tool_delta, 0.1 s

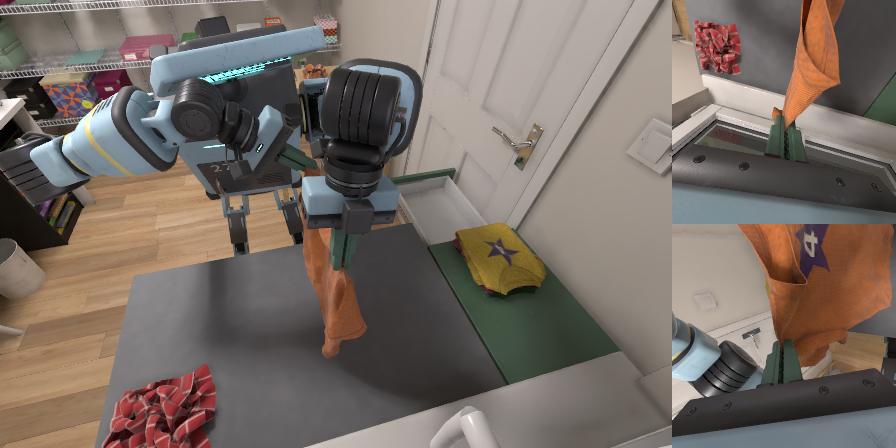R -52 356 489, 76 63 18, -61 78 -15, 3. L 7 355 266, -10 97 -21, 96 14 23, 3. Base. Camera 1553, 0 73 69, 100 0 0

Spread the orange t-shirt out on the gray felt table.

R499500500500500500503 L501500499500500500502 B497533500
